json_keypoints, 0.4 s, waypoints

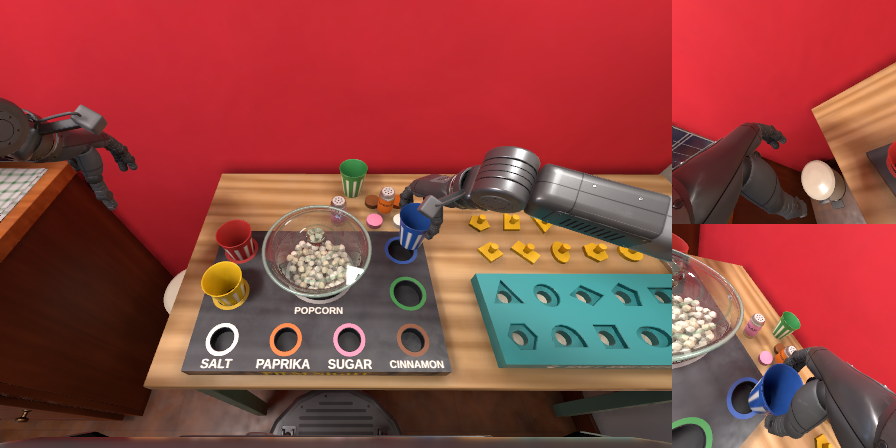R 441 -171 1011, 0 0 -100, 91 41 0, 63, tips 15 8 124, 24 86 125, 6 85 125, -10 41 60, -21 41 53. L 451 400 1109, 0 0 -100, -99 -17 0, 86, tips 15 3 124, 24 -98 125, 6 -97 125, -10 -40 66, -21 -39 59. Base. Head 0 52. Camera 67 1 1473, 62 0 -78, 0 -100 0
{"right": {"points": [441.3, -170.7, 1131.4, 403.9, -188.2, 1011.5, 479.1, -154.0, 1011.4], "thumb": [15.1, 7.8, 124.4], "index": [23.6, 85.8, 125.1], "middle": [5.9, 84.9, 125.0], "ring": [-10.3, 41.0, 59.5], "little": [-21.5, 41.0, 53.5]}, "left": {"points": [451.6, 400.1, 1229.0, 399.1, 390.7, 1109.2, 503.4, 408.9, 1108.8], "thumb": [14.8, 3.4, 124.5], "index": [24.1, -97.6, 125.0], "middle": [6.0, -97.2, 125.4], "ring": [-10.0, -40.3, 66.1], "little": [-21.3, -39.2, 59.3]}, "base": [0.0, 0.0, 0.000], "head": [0.000, 0.901]}

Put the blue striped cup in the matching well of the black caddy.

{"right": {"points": [435.2, -146.4, 1130.6, 404.4, -160.8, 1010.6, 466.0, -132.4, 1010.5], "thumb": [14.8, 14.4, 124.4], "index": [23.8, 82.4, 125.2], "middle": [6.0, 81.9, 124.6], "ring": [-10.5, 41.3, 59.7], "little": [-21.0, 41.0, 53.2]}, "left": {"points": [451.8, 400.7, 1228.4, 399.5, 391.3, 1108.6, 503.4, 409.3, 1108.2], "thumb": [14.4, 3.5, 124.5], "index": [23.7, -97.2, 125.3], "middle": [6.0, -97.4, 125.4], "ring": [-10.0, -40.4, 66.0], "little": [-21.0, -39.2, 59.2]}, "base": [-0.7, 0.2, 0.000], "head": [0.000, 0.900]}
